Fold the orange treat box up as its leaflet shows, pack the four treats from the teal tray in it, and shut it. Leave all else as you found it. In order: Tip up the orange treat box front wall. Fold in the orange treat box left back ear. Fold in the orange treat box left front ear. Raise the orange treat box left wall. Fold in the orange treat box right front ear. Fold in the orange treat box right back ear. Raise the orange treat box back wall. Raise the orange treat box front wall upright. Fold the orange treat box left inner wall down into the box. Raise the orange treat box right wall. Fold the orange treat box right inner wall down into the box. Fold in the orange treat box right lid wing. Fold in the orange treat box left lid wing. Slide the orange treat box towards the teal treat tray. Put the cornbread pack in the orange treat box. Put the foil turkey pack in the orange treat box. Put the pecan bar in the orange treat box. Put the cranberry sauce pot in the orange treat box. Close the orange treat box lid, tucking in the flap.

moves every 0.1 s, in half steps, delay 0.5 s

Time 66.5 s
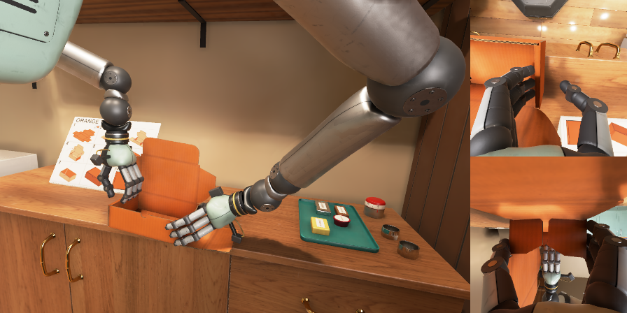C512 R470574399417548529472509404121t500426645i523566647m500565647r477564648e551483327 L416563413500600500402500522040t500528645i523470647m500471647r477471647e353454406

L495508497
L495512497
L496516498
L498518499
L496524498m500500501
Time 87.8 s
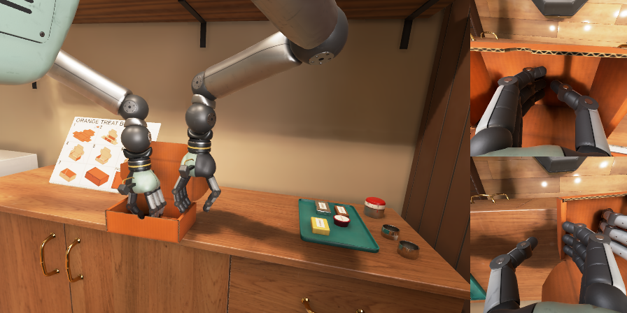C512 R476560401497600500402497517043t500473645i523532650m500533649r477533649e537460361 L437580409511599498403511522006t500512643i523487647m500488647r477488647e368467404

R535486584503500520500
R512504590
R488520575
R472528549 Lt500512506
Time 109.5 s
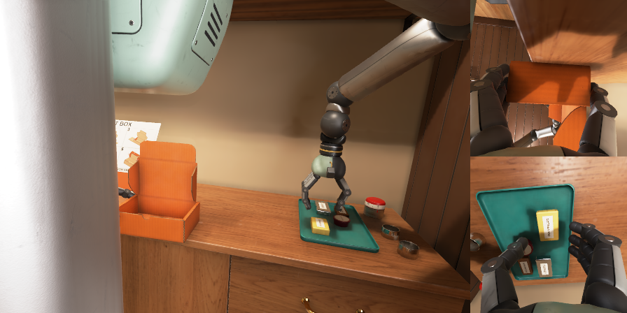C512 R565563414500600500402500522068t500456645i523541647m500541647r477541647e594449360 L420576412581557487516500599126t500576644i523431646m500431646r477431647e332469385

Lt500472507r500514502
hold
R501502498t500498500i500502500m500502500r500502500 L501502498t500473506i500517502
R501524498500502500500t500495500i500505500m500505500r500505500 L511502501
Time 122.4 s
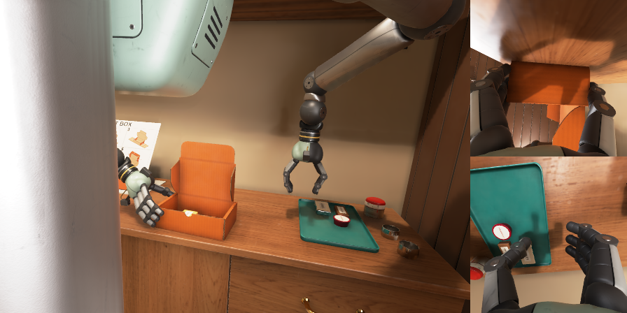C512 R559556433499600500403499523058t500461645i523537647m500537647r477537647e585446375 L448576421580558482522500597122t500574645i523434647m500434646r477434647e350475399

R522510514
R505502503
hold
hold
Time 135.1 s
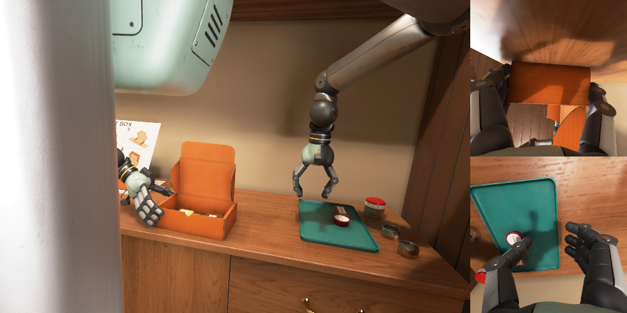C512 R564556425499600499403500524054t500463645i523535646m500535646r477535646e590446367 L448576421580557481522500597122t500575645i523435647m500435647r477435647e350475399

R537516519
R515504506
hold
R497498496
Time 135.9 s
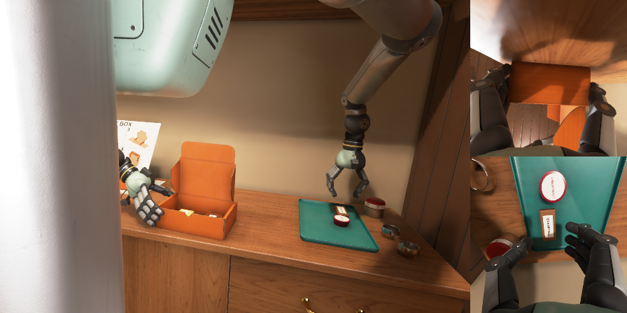C512 R594562442499600500403500522054t500463645i523535646m500535646r477535646e581451379 L448576421580557481522500597122t500575645i523435647m500435647r477435647e350475399

R497562501
R499550497
R499534497
R499516497
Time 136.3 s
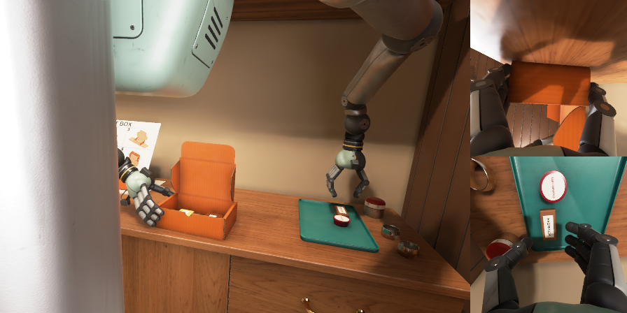C512 R594565442500600500403500522057t500462645i523537646m500536646r477536646e580454380 L448576421580557481522500597122t500575645i523435647m500435647r477435647e350476399

R499504497
R499498497
hold
hold
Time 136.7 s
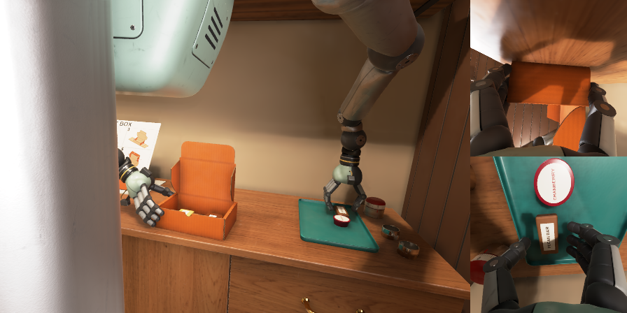C512 R594577442500600500403500523060t500460645i523538646m500538646r477538646e576462383 L448576421580557481522500597122t500575645i523435647m500435647r477435647e350475399

hold
hold
R496496498
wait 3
Rt500504500i500497500m500497500r500497500
Rt500505500i500495500m500495500r500495500
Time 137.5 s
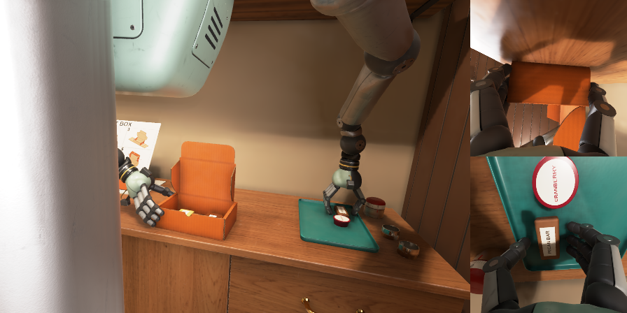C512 R594579442500600500403500523060t500460645i523538646m500538646r477538646e576462383 L448576421580557481522500597122t500575645i523435647m500435647r477435647e350475399

Rt500505500
Rt500505500i500495500m500495500r500495500
Rt500505500i500495500m500495500r500495500
Rt500505500i500495500m500495500r500495500
Rt500505500i500495500m500495500r500495500
Rt500505500i500495500m500495500r500495500
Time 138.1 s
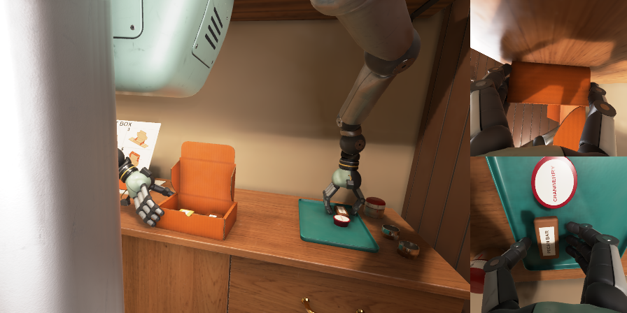C512 R594579443500600500403500523054t500463645i523535646m500535646r477535646e576462383 L448576421580557481522500597122t500575645i523435647m500435647r477435647e350475399

Rt500505500i500495500m500495500r500495500
Rt500506500i500495500m500495500r500495500
Rt500506500i500495500m500495500r500495500
Rt500501500i500495500m500499500r500495500
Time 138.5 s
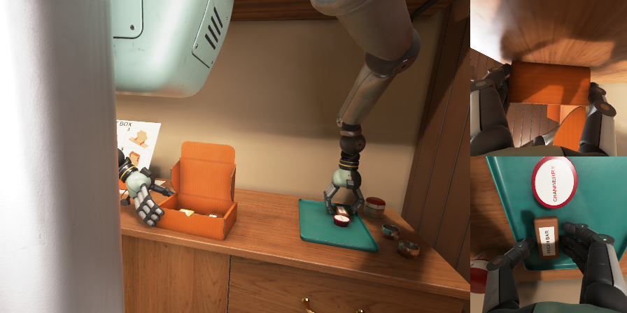C512 R594579442500600500403500523044t500468645i523530647m500529646r477529647e576462383 L448576421580557481522500597122t500575645i523435647m500435647r477435647e350475399

Rt500503499i500499500r500499500
Rt500507498i500498499m500498499r500498499
Rt500511497i500497499m500496499r500497499
hold
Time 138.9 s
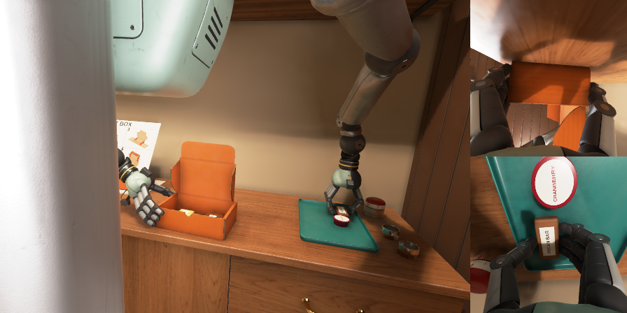C512 R594579443500600500403500523033t500473646i523524647m500524647r477524647e576462383 L448576421580557481522500597122t500575645i523435647m500435647r477435647e350475399

Ri500495499m500495499r500495499
R499500497
Lt500477506m500515502r500509502
R499498497
hold
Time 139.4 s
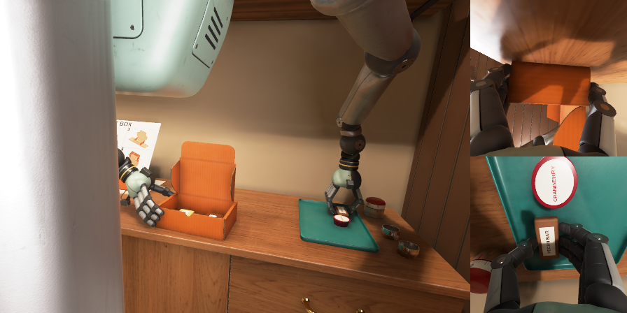C512 R594579442500600500403500523032t500474645i523524647m500524646r477524647e576462383 L448576421580557481522500597122t500575645i523435647m500435647r477435647e350475399

Lt500480506i500519503
R499490497
R497472496 Lt500482506i500518503m500514503r500508502
R497448496
R496426498 Lt500481506i500517503
R481422488497500501500 Lt500478506i500518503
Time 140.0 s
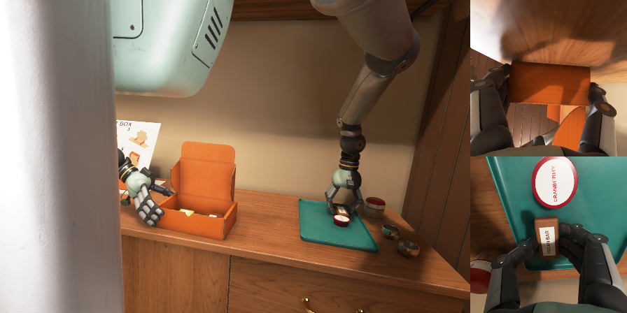C512 R594579442500600500403500523032t500474645i523523647m500524646r477524647e576462383 L448576421580557481522500597122t500575645i523435647m500435646r477435647e350476399

R453432473492500503500 Lt500476506m500515502r500509501
R425446458487500502500 Lt500476507r500509502
R402454446485500503500 Lt500479506i500519503
R389462440482502504500e500478500 Lt500480506
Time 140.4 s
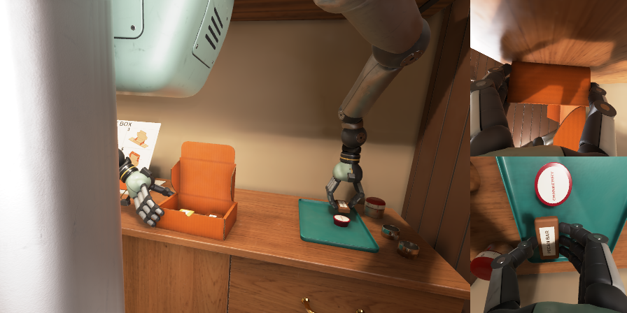C512 R594569442501600501403500523032t500474645i523524647m500524647r477524647e580455380 L448576421580557481522500597123t500576644i523435647m500435647r477435647e350475399

R386470438482502504500e495482509
R386480438485502503500e494492511 Lt500482506i500517503m500514503r500508502
R386486438489502503500e495498509
R386492433e495500506 Lt500480506m500513502
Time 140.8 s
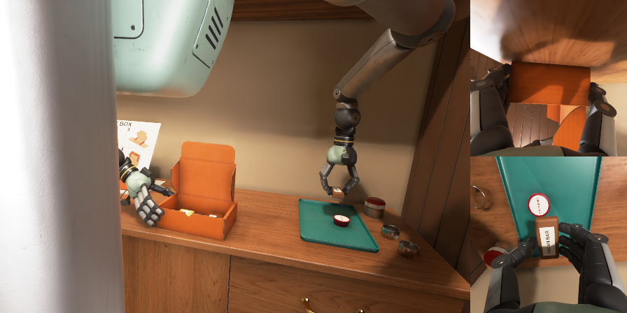C512 R579556434499600493403500523032t500474645i523523647m500524647r477524647e585448375 L448576421580557481522500597122t500575645i523435647m500435646r477435647e350476399

R388500430499500502500 Lt500477507i500518503m500514503r500509502
R390506425505500498500 Lt500476507m500515503
R393510419513502498500
R393512419515502497500 Lt500475507i500519503
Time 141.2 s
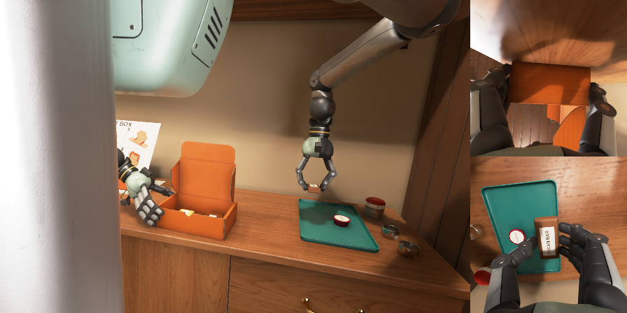C512 R554551421497598483403501524032t500474645i523523647m500524647r477524647e584445375 L448576421580557481522500597123t500576644i523435647m500435647r477435647e350475399

R390514422517502498500e465520540 Lr500510502
R387514441514502498500e440524563
R384512467510500498500e413526581
R381510494508500502500e397526579
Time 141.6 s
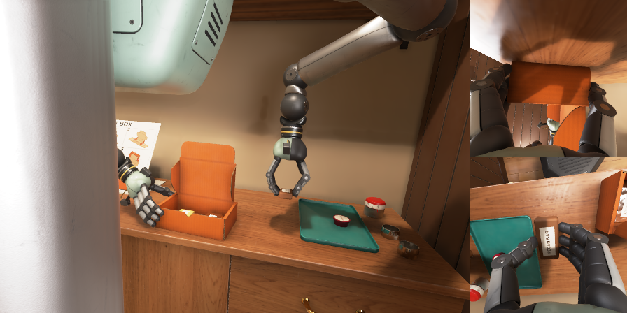C512 R530552406498599488403501525032t500474645i523523647m500524647r477524647e584447376 L448576421580557481522500597123t500575645i523435647m500435647r477435647e350475399

R377508519505500507500e399522567
R380506539502500513500e413518549
R386502549503500515500e427514536
R406500550503500515500
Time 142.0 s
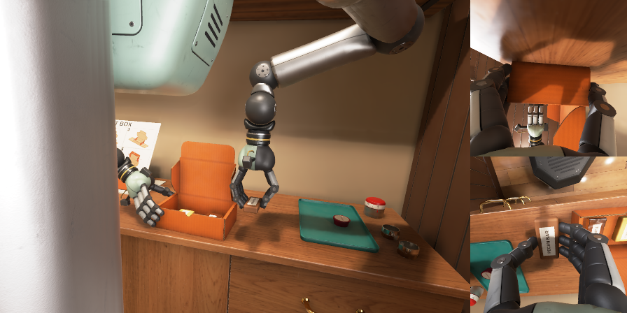C512 R506556393500600499403501525032t500474645i523523647m500524647r477524647e571453389 L448576421580557481522500597122t500575645i523435647m500435647r477435647e350475399

R434500540502500513500
R464498526503500508500
R487498511503500504500
hold
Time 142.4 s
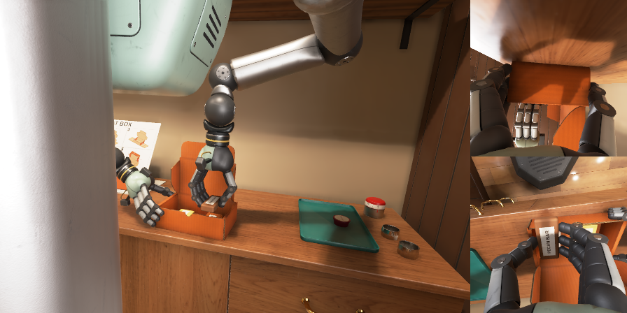C512 R479557401493600502404493525032t500474645i523523647m500524647r477524647e551456401 L448576421580557481522500597122t500575645i523435647m500435647r477435647e350475399

hold
hold
hold
hold
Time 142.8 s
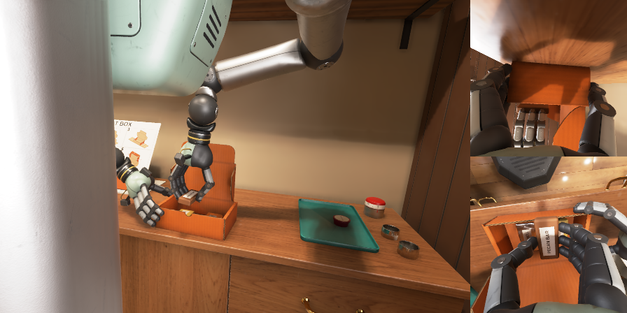C512 R469557408487599503404487525032t500474645i523523647m500524647r477524647e546458403 L448576421580557481522500597122t500575645i523435647m500435647r477435647e350475399

R504500497
hold
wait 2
R507506517502500501500
R509514534503500504500
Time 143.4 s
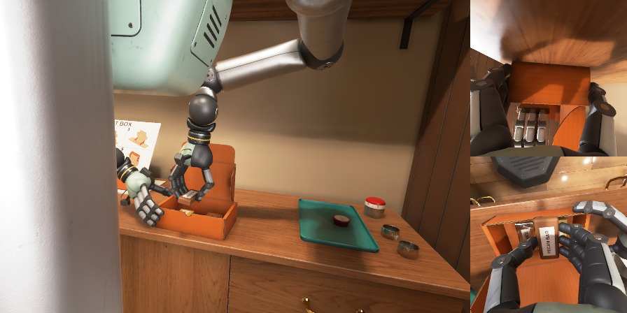C512 R469557408487599503404487525032t500474645i523523647m500524647r477524647e546458403 L448576421580557481522500597122t500575645i523435647m500435647r477435647e350475399

R496530538501502507500
R482544531503502508500
R476552519503500506500
R480552508
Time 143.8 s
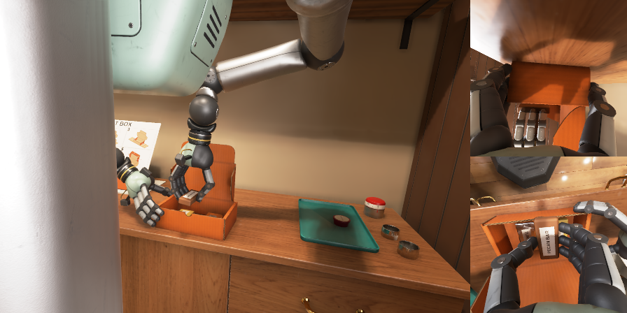C512 R470558408487599504404486525032t500474645i523523647m500524647r477524647e547459403 L448576421580557481522500597122t500575645i523435647m500435647r477435647e350475399

R490536502e484522501
R498520499e490506502
hold
R501500498
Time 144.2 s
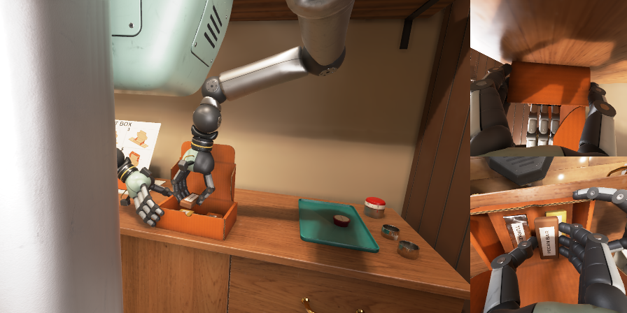C512 R468566416483598505405482526032t500474645i523523647m500524647r477524647e546465402 L448576421580557481522500597122t500575645i523435647m500435647r477435647e350475399

hold
Lt500474507i500520503m500516502
Rt500507498i500496499m500497499r500496499
Rt500502500i500499500m500499500r500499500
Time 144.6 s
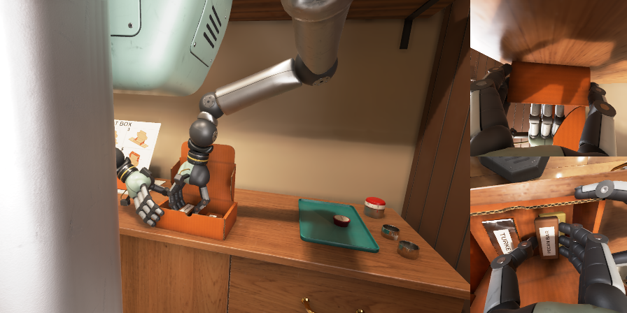C512 R466573417482598505405481526032t500474645i523523647m500524647r477524647e543468402 L448576421580557481522500597122t500575645i523435647m500435647r477435647e350475399

Rt500499500i500501500m500501500r500501500
hold
Rt500499500i500501500m500501500r500501500
Ri500501500m500501500r500501500 Lt500475507i500519503r500509502
Rt500497500i500503500m500503500r500503500
Rt500495500i500505500m500504500r500505500
Rt500497500
hold
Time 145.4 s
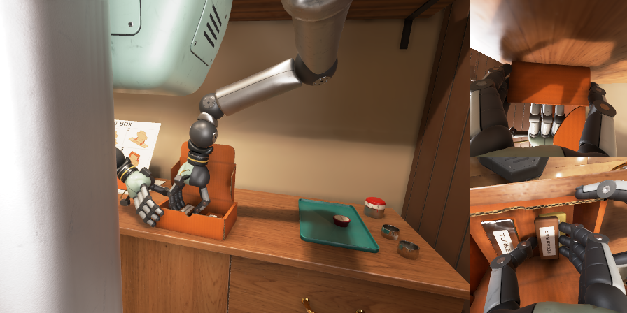C512 R466573417482598505405481526035t500472645i523525647m500525647r477525647e544468402 L448576421580557481522500597122t500575645i523435647m500435647r477435647e350475399

Rm500501500
R501492498
R502482496
R510464494
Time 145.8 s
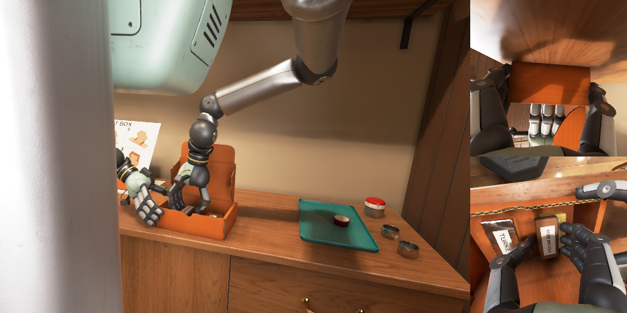C512 R466573417482598505405481526041t500469645i523528647m500528647r477528647e544468402 L448576421580557481522500597122t500575645i523435647m500435647r477435647e350475399

R519450490499500497500
R525448477497500494500
R526452464496500491500
R519462451497500489500
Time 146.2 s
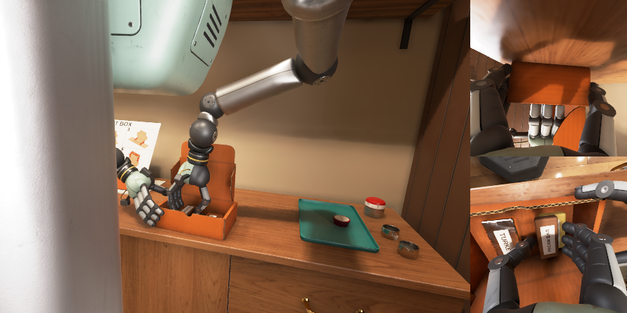C512 R466571416482598506405481526043t500469645i523530647m500529647r477530647e544467402 L448576421580557481522500597122t500575645i523435647m500435647r477435647e350475399

R518472444498500487500
R543482444498500487500e507480499
R574488449498500487500e539480486
R599492453497500489500r500499500e565484471
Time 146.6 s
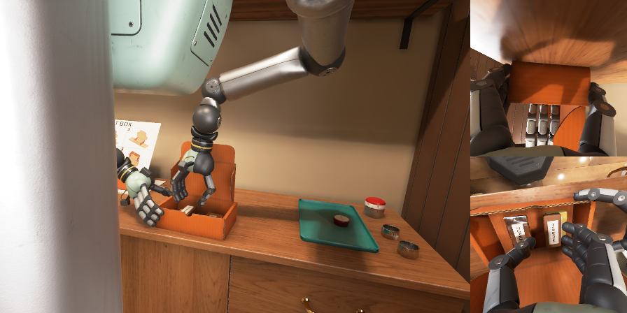C512 R470561412486599504405485526043t500469645i523530647m500529647r477530647e548460402 L448576421580557481522500597122t500575645i523435647m500435647r477435647e350475399

R614496454496500491500e580486456
R618498460497500494500e591486442
R620498470498500495500e602488427
R621498489e603486412
